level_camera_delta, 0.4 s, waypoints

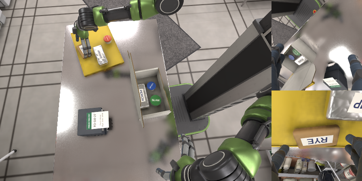R -303 714 527, -27 94 -22, 55 -4 -84, 116, tips 0 -67 146, 12 66 147, -12 66 146. L 132 562 -31, -2 94 34, -64 25 -73, 126, tips 0 75 145, 12 -74 147, -12 -74 147. Base. Camera 764, 0 94 35, 100 -1 0

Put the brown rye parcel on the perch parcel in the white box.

R500524500500500500486t500508500i500492500m500491500 L500500500 B500500500
